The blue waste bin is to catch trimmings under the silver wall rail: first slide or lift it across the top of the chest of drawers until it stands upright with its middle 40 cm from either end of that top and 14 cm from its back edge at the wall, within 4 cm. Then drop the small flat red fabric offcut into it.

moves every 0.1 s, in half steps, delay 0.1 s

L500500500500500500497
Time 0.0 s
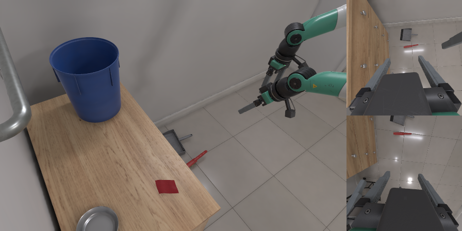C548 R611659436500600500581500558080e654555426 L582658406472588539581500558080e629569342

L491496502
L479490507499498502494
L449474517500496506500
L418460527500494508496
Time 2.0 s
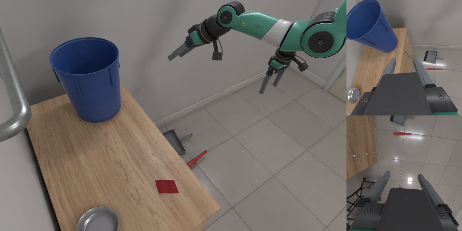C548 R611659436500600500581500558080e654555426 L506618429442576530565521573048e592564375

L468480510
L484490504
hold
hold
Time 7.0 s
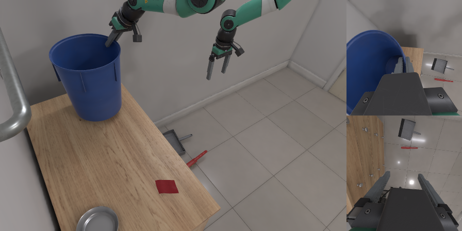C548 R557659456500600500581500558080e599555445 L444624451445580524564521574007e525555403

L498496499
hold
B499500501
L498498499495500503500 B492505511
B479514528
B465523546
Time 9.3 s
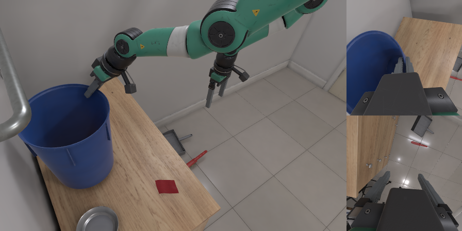C548 R550659414500600500566500575080e594555414 L440628383440580510545523586008e528553357

hold
L500504500
L502504501
hold
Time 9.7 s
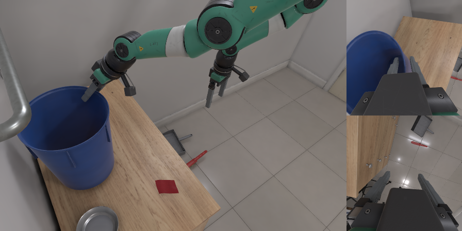C548 R550659414500600500566500575080e594555414 L440630383441580511545522586039e527551357

hold
hold
L507486496
L517468492501500502500
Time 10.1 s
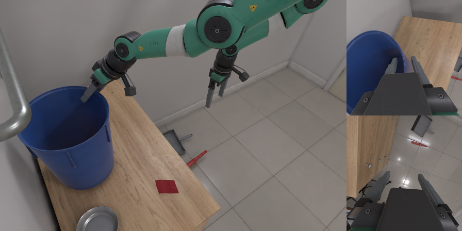C548 R550659414500600500566500575080e594555414 L440630383440580510545523586041e527551357

L531442486505500505500
L541424480507498510500
L556416472515494515500
L568420465522488519500
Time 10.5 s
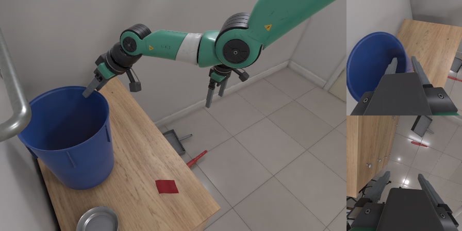C548 R550659414500600500566500575080e593555414 L445622381438577512544522587041e536559353

L586444454526482518500
L599472443528480512500
L608506433524478503500
L609534429520478495497
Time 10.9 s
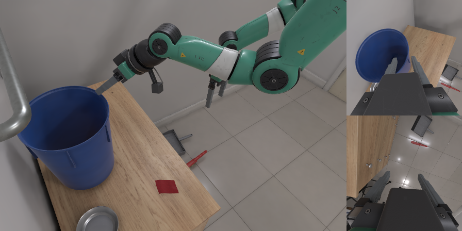C548 R550659414500600500566500575080e593555414 L458613374431570516535514593041e555568346

L605556430515478490500
L601572431510478486500
L594584431507478483500
L590592432505478483500
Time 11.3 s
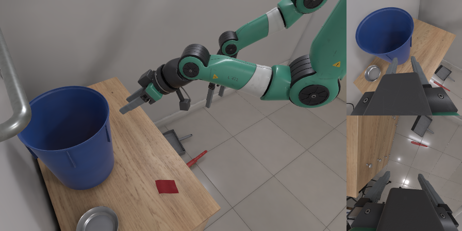C548 R550659414500600500566500575080e593555414 L474621363432572514524504597038e573571339

L584598432503480482500
L581600434503480482500
L577604434501480484500
L574606436501480484500
